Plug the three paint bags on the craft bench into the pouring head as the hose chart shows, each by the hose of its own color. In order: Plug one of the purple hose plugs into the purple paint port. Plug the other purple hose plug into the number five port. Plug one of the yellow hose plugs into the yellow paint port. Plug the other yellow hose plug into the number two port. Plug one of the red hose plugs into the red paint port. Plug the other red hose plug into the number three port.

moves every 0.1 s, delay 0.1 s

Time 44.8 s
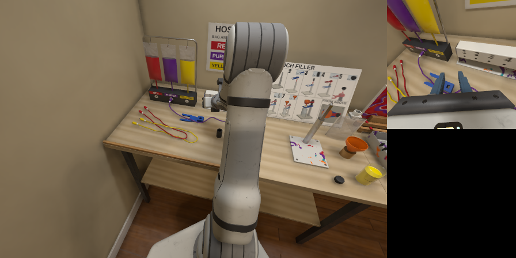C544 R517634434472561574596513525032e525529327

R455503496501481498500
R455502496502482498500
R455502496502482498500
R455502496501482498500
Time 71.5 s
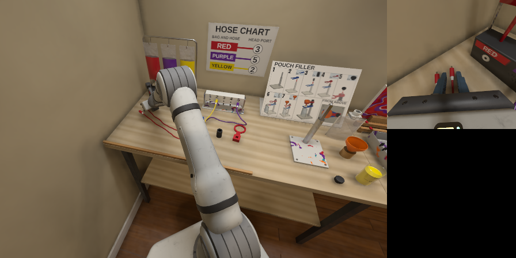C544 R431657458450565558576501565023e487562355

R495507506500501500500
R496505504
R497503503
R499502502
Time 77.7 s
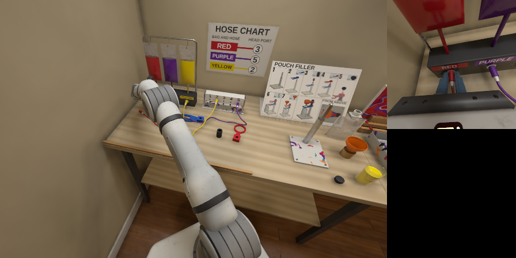C544 R443653477514564576596511474024e475577357

hold
hold
hold
R499491492
R498482484500499500500
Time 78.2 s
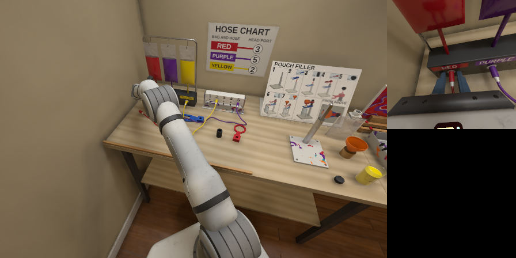C544 R443653477514564576596511474027e475575357

R496479479499494499500
R496484479498488497500
R496489481498484497500
R496491482498483497505
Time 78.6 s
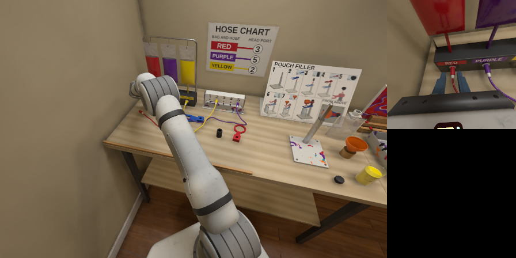C544 R442646470508565576598508483027e476565352

R496494483499482497500
R495496483499482497500
R495497483499482498500
R496497483500482498500
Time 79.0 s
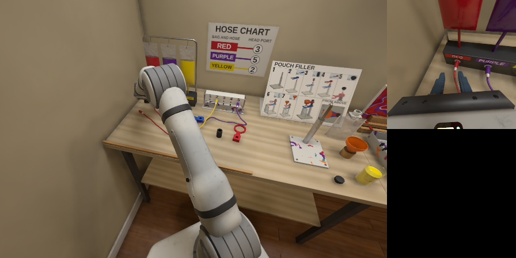C544 R439643462491566574600504509032e481556347

R497499482501481498500
R496500482501481499500
R495501481500482499500
R496502480501482499500
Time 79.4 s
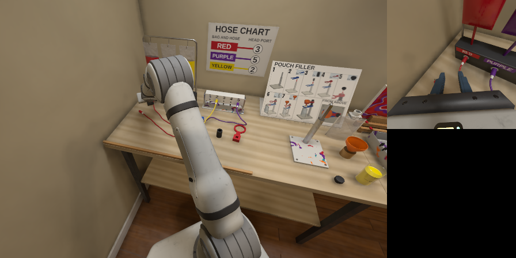C544 R437642454470566569592501540032e487549344

R495502480501482500500
R495505480501482501500
R494509482501484501500
R494511486501487501500
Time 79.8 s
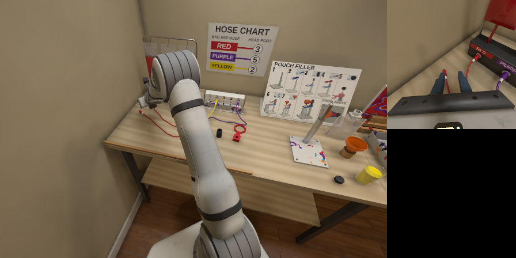C544 R435643446454565560580500560032e490547343

R494513493500491500500
R495514498500495500500
R497510500
hold
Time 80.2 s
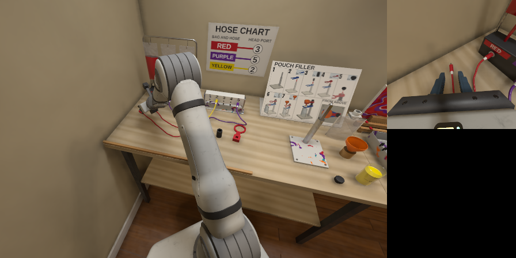C544 R432649442445564554570500571032e490550346

hold
hold
hold
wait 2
R495506506500499500500
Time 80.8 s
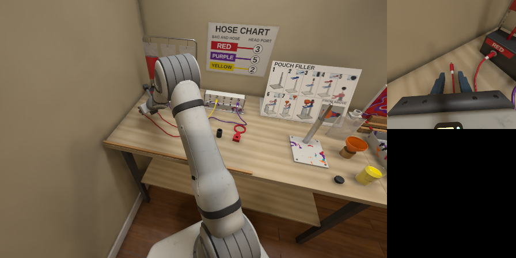C544 R432649442445564554570500571032e490550346

R489512512500498500500
R486516514
R487514512500499500500
R490512509500499500500
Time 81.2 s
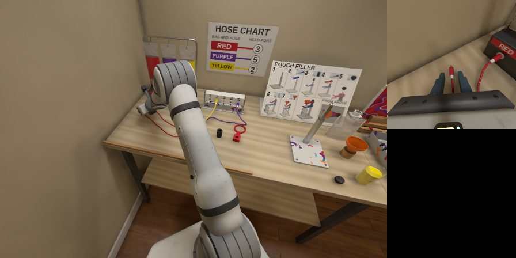C544 R427655448444565552569500573032e487557351

R492510508500499501494
R494507506
R496505504500500500490
R497503502
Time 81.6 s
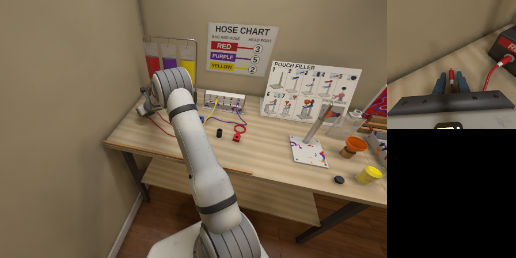C544 R424659451444564552568501573022e485562354

R498502501
R499500501
hold
hold
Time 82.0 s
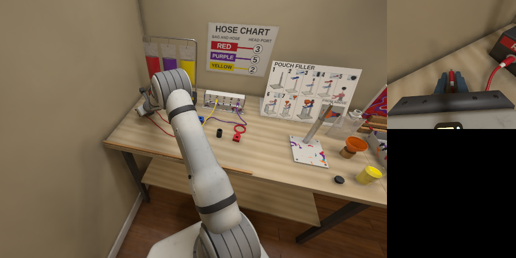C544 R424660451444564552568500573022e485563354

R500500500500500500478
hold
hold
hold
hold
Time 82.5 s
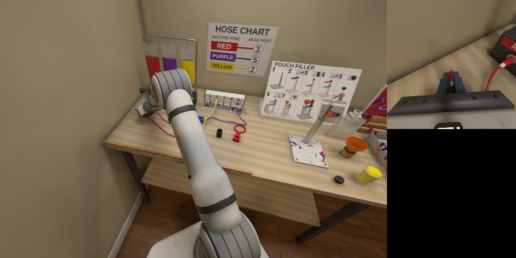C544 R424660451444564552568500573013e485563354

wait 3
R504492499
R508483498
R515474498500502500500
R522471497500505499500
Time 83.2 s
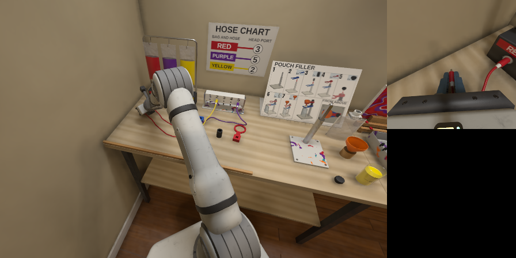C544 R425656451444564552568500573013e486560353

R534472496499508498500
R544476494498511497500
R550484494497513496500
R553490493496514495500
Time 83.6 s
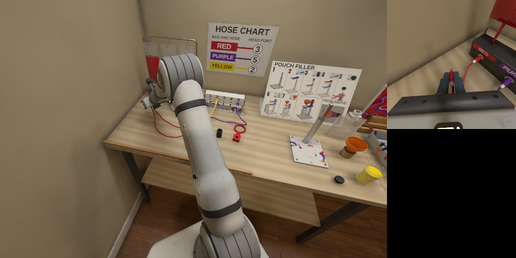C544 R442643448453567558578499563013e494546344

R555493493497516495500
R555494492498517496500
R554494491498517496500
R555495491499517496500
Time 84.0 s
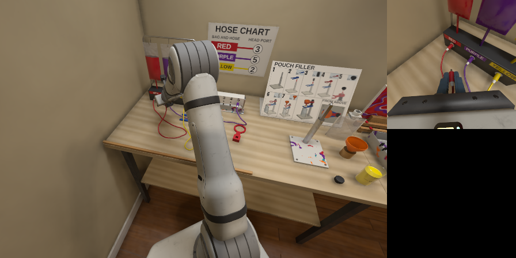C544 R465640445472572564590497543013e502538337

R555495490500517496500
R555495489501517497500
R555495488503517497500
R555496488504516498500
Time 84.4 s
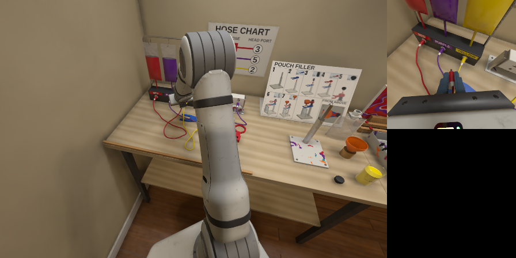C544 R489637440492572569598492519013e508532331

R554497489504516499500
R555499490504516499500
R555503491504515499500
R555508493503515499500
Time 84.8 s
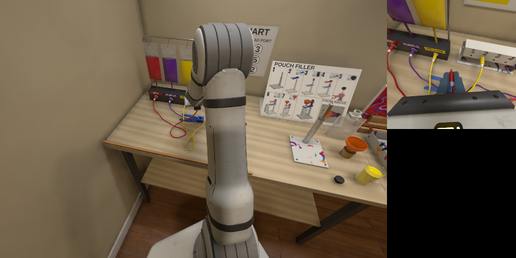C544 R510636436508568573599490498013e512530328

R553512497503514499500
R549514502503512499500
R540513510502508500500
R530510517501505500500
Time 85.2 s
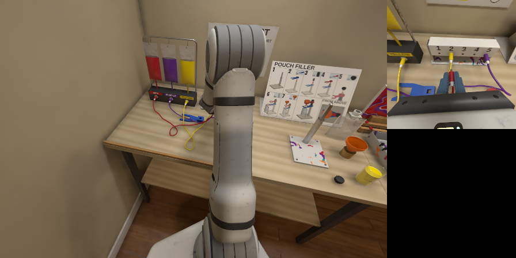C544 R535641435525565572597490477013e520533333

R519507519
R510504517
R504501510
hold
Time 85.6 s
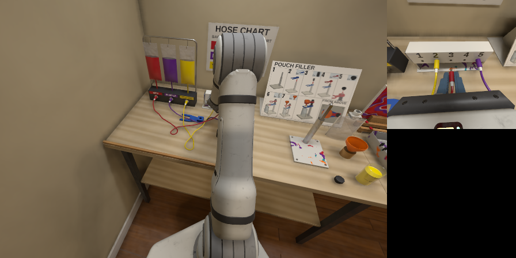C544 R542644441527564572596490474013e522536337

hold
hold
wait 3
R501499503
R501498507
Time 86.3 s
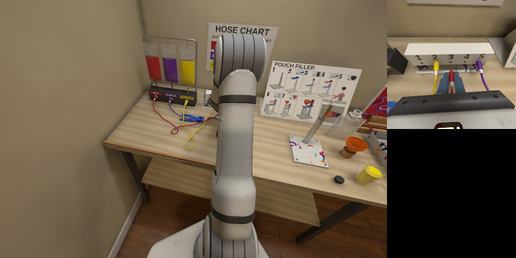C544 R542644442527564572596490474013e522536338

R502498508
R502499507501500500500
R502499507
R501500506
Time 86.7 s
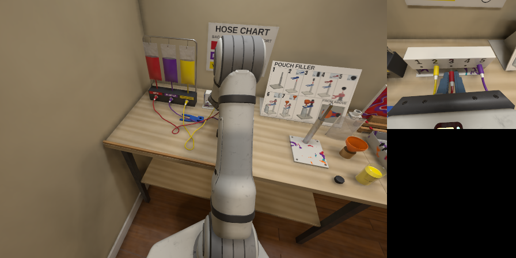C544 R543643445527564572596490474013e523538339

R501500506
R502499507
R502499507
R502500510
